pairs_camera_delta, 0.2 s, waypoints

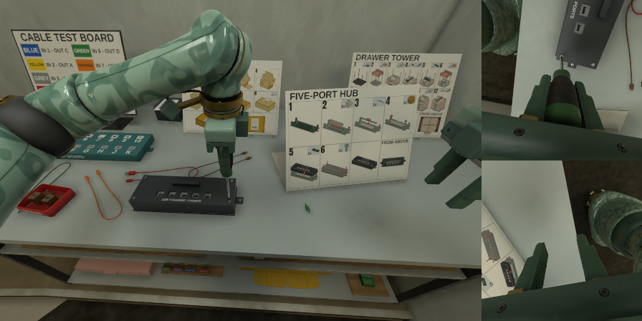R 335 46 296, 0 74 67, -5 67 -74, 38. L -32 3 394, -1 73 68, 2 -68 73, 29. Base. Camera 467, 0 -74 -68

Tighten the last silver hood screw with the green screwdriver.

R: position x=+0 y=+0 z=+0 | L: position x=+0 y=+1 z=-1 rotation rx=+0.0 ry=-19.9 rz=-18.3 grip=-10 | base forward=+0 left=+0 turn_left=+0.0
